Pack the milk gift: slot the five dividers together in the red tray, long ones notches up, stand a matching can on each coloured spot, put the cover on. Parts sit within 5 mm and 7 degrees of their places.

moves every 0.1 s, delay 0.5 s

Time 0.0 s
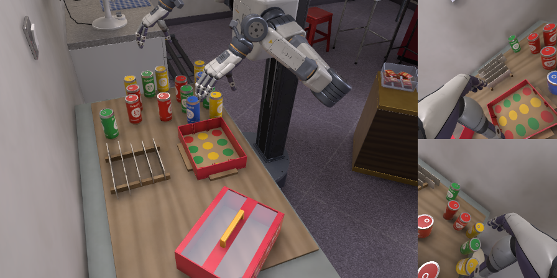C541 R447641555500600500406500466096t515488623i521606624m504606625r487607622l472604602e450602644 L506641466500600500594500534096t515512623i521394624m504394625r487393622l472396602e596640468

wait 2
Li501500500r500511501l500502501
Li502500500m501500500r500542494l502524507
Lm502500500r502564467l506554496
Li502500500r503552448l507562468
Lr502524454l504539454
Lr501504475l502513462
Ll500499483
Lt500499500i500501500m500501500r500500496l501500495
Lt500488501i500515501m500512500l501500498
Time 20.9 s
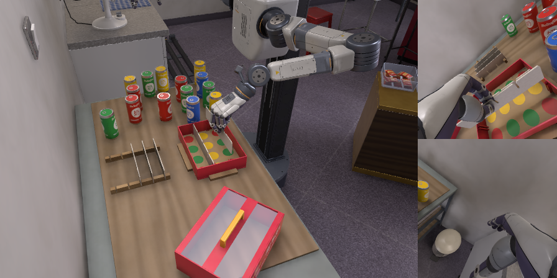C541 R430630634500600500406500466096t515488623i521606624m504606625r487607622l472604602e475614716 L509676464493599491594510533000t515459624i524447625m507447626r490458556l478459551e617614478

L500505502501500501500
L500504501503500502500
L501506498505500502500
L501506497
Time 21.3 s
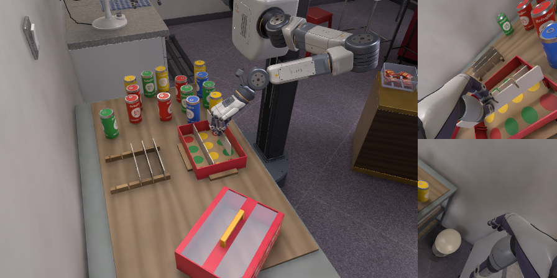C541 R429630634500600500406500466096t515488623i521606624m504606625r487607622l472604602e475614716 L509681464494599490595509529000t515459624i524447625m507447626r490458556l478459551e616614478

L500506498
L500510500
L500515500
L500519500
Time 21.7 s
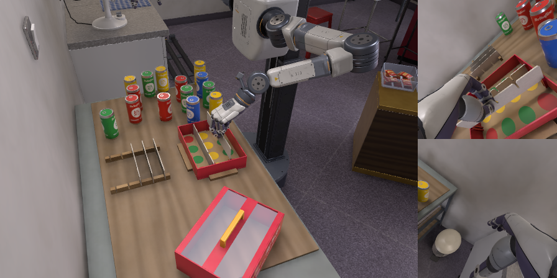C541 R430630634500600500406500466096t515488623i521606624m504606625r487607622l472604602e475614716 L509683465492599494595510529000t515459624i524447625m507447626r490458556l478459551e616614478

L500521499
L500517500
L500511500
hold
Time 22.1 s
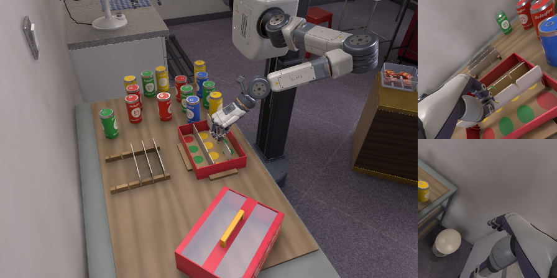C541 R429630634500600500406500466096t515488623i521606624m504606625r487607622l472604602e475614716 L509688464491599495595510529000t515459624i524447625m507447626r490458556l478459551e615615477

hold
hold
hold
Lt501490496i499504498m499506497
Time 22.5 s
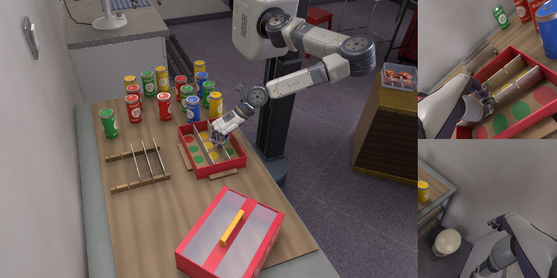C541 R429630634500600500406500466096t515488623i521606624m504606625r487607622l472604602e475614716 L509694464491599495595510530000t515459624i524447625m507447626r490458556l478459551e613616475

Lt500501500i500501500m500501500
Lt500502500i500498500m500498500
Lt500504500i500496500m500496500
Lt500506500i500492500m500491499r500501502l500501501
Lt500506499i500492500r500503503l500501504
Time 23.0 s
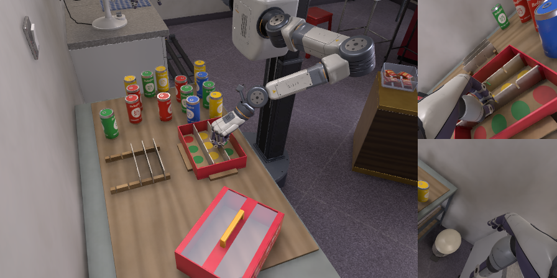C541 R430630634500600500406500466096t515488623i521606624m504606625r487607622l472604602e475614716 L509695464491599495595510530000t515459624i524446625m507447626r490458556l478459551e613616475

Lt500504500i500497501m500496500r500501506l500501503
Lr500501504l501501505
Lr500500503l501501504
Lr500500502l501501504
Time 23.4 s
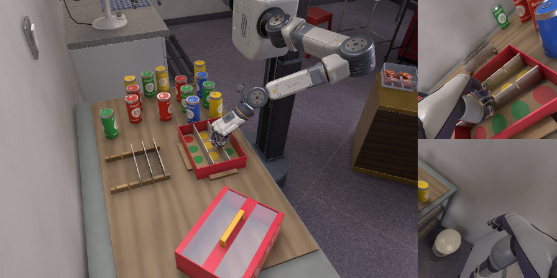C541 R429630634500600500406500466096t515488623i521606624m504606625r487607622l472604602e475614716 L509695464491599495595510530006t515464624i524442625m507443626r490458557l478459551e613616475

Lr500500502
Lr500500502
L500492500r500500502l500500501
L500478500r500500502
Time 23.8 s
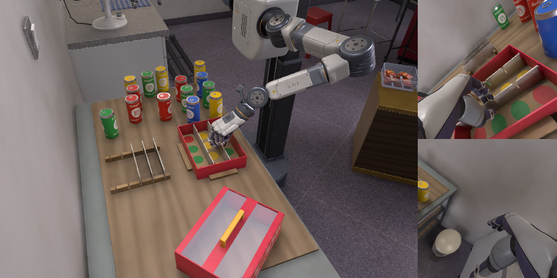C541 R429630634500600500406500466096t515488623i521606624m504606625r487607622l472604602e475614716 L509695464491599495595510530014t515468624i524439626m507439626r490460562l479460557e613616475

L491468497
L476469492501500500500
L459477488
L448487485501499500500
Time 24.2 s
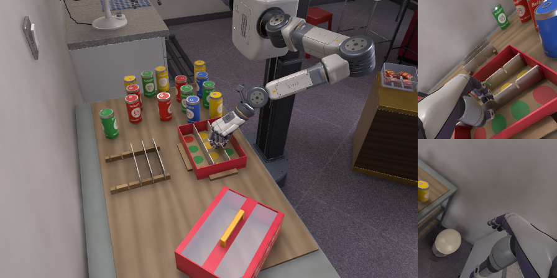C541 R429630634500600500406500466096t515488623i521606624m504606625r487607622l472604602e475614716 L509694464491599495595510530014t515468624i524439626m507439626r490460564l479461559e613616476

L444495483
L444498483500499500500
L444498483
L444499484500499500500e444522489
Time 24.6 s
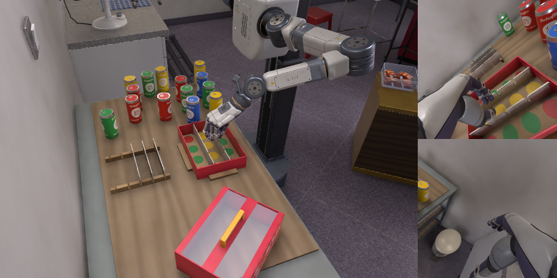C541 R430630634500600500406500466096t515488623i521606624m504606625r487607622l472604602e475614716 L501682462491600496595510530014t515468624i524439626m507439626r490460566l479461560e609618473

L444501483e442516493
L443502483500499500500e441514497
L444504483e443516502
L444505484499499500500e440513506
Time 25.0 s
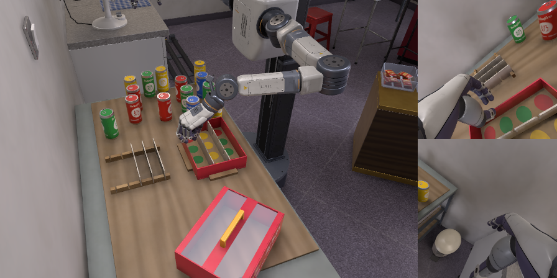C541 R430630634500600500406500466096t515488623i521606624m504606625r487607622l472604602e475614716 L478680455492600497595509531014t515468624i524439626m507439626r490460566l479461560e588630465

L451509485499499500500
L462513488
L476513492
L490508495
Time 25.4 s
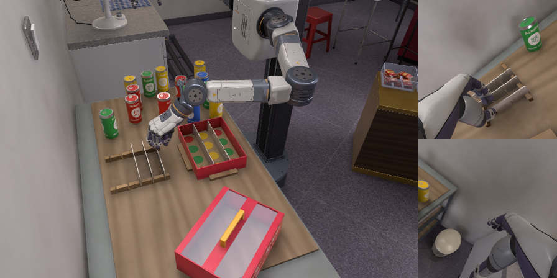C541 R429630634500600500406500466096t515488623i521606624m504606625r487607622l472604602e475614716 L454681448492600498594508532014t515468624i524439626m507439626r490460566l479461560e563637463

hold
L501500499
hold
L500502500
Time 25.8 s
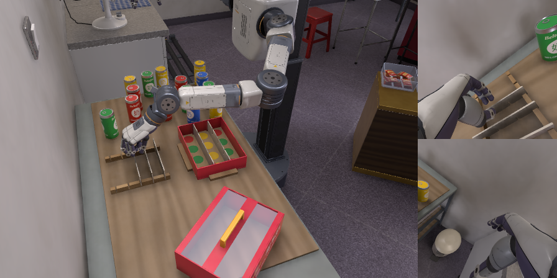C541 R429630634500600500406500466096t515488623i521606624m504606625r487607622l472604602e475614716 L438685444493600498594507532014t515468624i524439626m507439626r490460566l479461560e546640467

L500508500
L500516500
L500520500
L500519500
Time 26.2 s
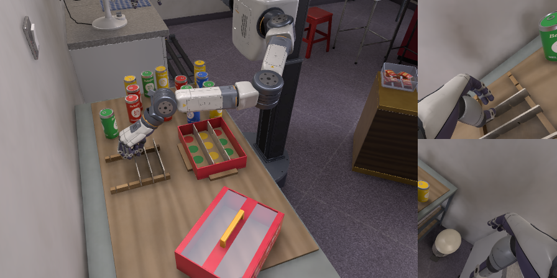C541 R430630634500600500406500466096t515488623i521606624m504606625r487607622l472604602e475614716 L437686443492600497594508532014t515468624i524439626m507439626r490460566l479461560e545641467

L500512500
hold
hold
hold
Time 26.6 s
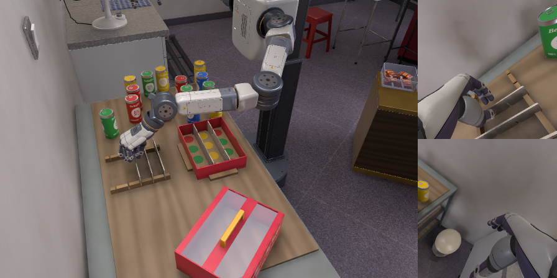C541 R430630634500600500406500466096t515488623i521606624m504606625r487607622l472604602e475614716 L437691443492600497594508533014t515468624i524439626m507439626r490460566l479461560e545643468

Lt500495500i500506500m500506500
L500501500
Lt500495500i500507500m500506500
Lt500495500i500506500m500506500
Lt500495500
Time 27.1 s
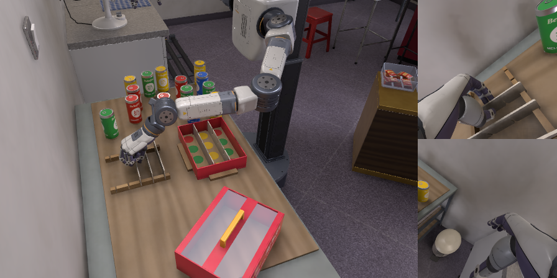C541 R430630634500600500406500466096t515488623i521606624m504606625r487607622l472604602e475614716 L437694443492600497594508532014t515468624i524439626m507439626r490460566l479461560e545644468

Lt500498500i500503499m500502499
Lt501492497i499505498m499503498r500500499l500500499
L500499499t502484493i498508496m499507495r500500497l500500497
L500487499t503478490i498508496m499508495l501500497
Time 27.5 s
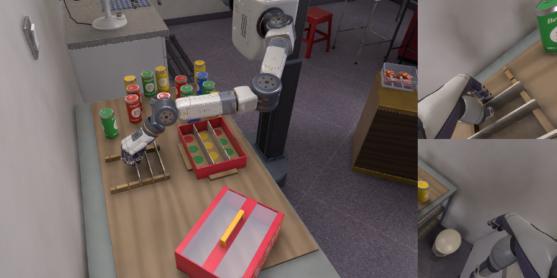C541 R430630634500600500406500466096t515488623i521606624m504606625r487607622l472604602e475614716 L437694443492600497594508533001t515462625i524446626m507446626r490460566l479461560e545644468

L501474500500501500500i498508496m499507496r500500497
L504467501500508500500t503477491m499507497r500500497l501499498
L508469502500515500500t503478492l501500498
L514472502499518500500r500500497l500500498
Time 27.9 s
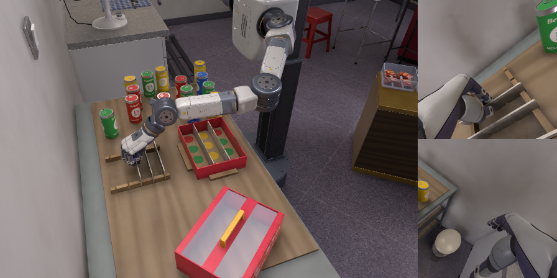C541 R429630634500600500406500466096t515488623i521606624m504606625r487607622l472604602e475614716 L437694443492600497594508533000t515463625i524450626m506449625r490460565l479461559e545644468

L521477502499519500500m499509496r500500497l500500498
L526481503499519500500
L529485504500519500500r499499498l500499498
L531489504500519500500e523492495
